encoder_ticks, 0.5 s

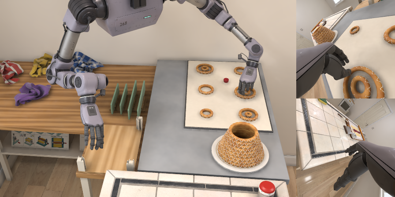R joints -20 22 135 -1 -79 9, 360 -379 252, 0 -29 -96, 100 0 0, 96, tips 15 -12 123, 26 105 124, 5 106 125, -16 106 122, -40 102 103. L joints -21 56 74 105 -59 -98, 259 543 59, 0 0 -100, -49 87 0, 20, tips 15 -30 124, 22 -65 125, 5 -64 125, -11 -40 66, -27 -38 59. Torso joints 717. Base. Camera 1443 -760 1253, -70 41 -59, 53 85 -3
1822,2303,3582,2035,1149,2146,96,15,-12,123,26,105,124,5,106,125,-16,106,122,-40,102,103,1815,2689,2896,3248,1378,938,20,15,-30,124,22,-65,125,5,-64,125,-11,-40,66,-27,-38,59,717,0,0,2048

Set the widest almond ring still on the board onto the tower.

1822,2304,3582,2036,1149,2147,96,15,-12,123,26,105,124,5,106,125,-16,106,122,-40,102,103,1826,2678,2883,3234,1370,935,20,15,-29,124,22,-65,125,5,-64,125,-11,-40,66,-27,-38,59,717,0,0,2048
